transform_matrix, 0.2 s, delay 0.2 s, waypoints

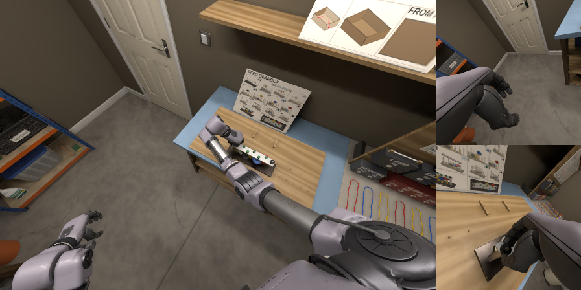R 534 -319 125, 0 0 -100, -48 -88 0, 23, tips 11 27 123, 22 64 125, 5 66 125, -11 40 58, -27 38 53. L 441 389 206, 0 0 -100, -100 0 0, 44, tips 15 -18 124, 23 -76 126, 5 -76 125, -13 -76 122, -34 -77 109. Base. Head -29 62. Camera 216 -32 871, 41 -23 -88, -49 -87 0
right matrix: 0.877 -0.481 0.002 0.534 -0.481 -0.877 0.000 -0.319 0.002 -0.001 -1.000 0.125; gripper: 0.023; thumb: 0.011 0.027 0.123; index: 0.022 0.064 0.125; middle: 0.005 0.066 0.125; ring: -0.011 0.040 0.058; little: -0.027 0.038 0.053
left matrix: 0.000 -1.000 0.000 0.441 -1.000 0.000 0.003 0.389 -0.003 0.000 -1.000 0.206; gripper: 0.044; thumb: 0.015 -0.018 0.124; index: 0.023 -0.076 0.126; middle: 0.005 -0.076 0.125; ring: -0.013 -0.076 0.122; little: -0.034 -0.077 0.109
base: 0.000 0.000 0.000
head: -0.512 1.081

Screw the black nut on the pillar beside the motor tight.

right matrix: 0.871 -0.491 -0.001 0.534 -0.491 -0.871 0.003 -0.319 -0.002 -0.002 -1.000 0.127; gripper: 0.031; thumb: 0.014 0.023 0.124; index: 0.023 0.070 0.125; middle: 0.005 0.070 0.125; ring: -0.011 0.040 0.065; little: -0.027 0.038 0.059
left matrix: 0.000 -1.000 -0.001 0.441 -1.000 0.000 0.006 0.389 -0.006 0.001 -1.000 0.207; thumb: 0.014 -0.017 0.124; index: 0.024 -0.076 0.126; ring: -0.014 -0.076 0.122; little: -0.035 -0.077 0.110
head: -0.510 1.079
